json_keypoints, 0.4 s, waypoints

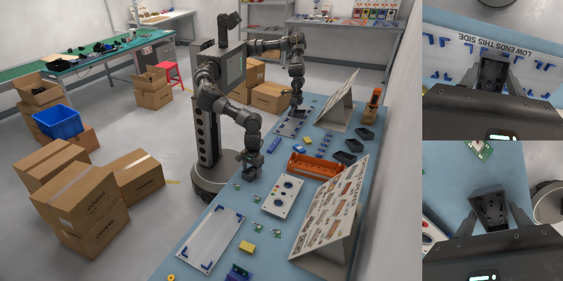R 516 -555 24, 0 0 -100, -98 19 0, 73. L 525 79 54, -1 -1 -100, 1 100 -1, 57. Base. Camera 917 -1480 931, -46 68 -57, 85 53 -6
{"right": {"points": [515.9, -555.1, 144.1, 562.0, -564.1, 24.3, 470.7, -546.4, 23.9]}, "left": {"points": [525.6, 79.9, 173.7, 525.3, 117.7, 53.5, 524.7, 40.9, 53.9]}, "base": [0.0, 0.0, 0.000]}

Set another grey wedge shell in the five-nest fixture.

{"right": {"points": [515.5, -555.4, 141.9, 561.8, -564.4, 22.1, 470.5, -546.7, 21.6]}, "left": {"points": [525.7, 79.8, 173.9, 525.4, 112.2, 53.7, 524.8, 46.2, 54.0]}, "base": [-0.1, 0.0, 0.000]}
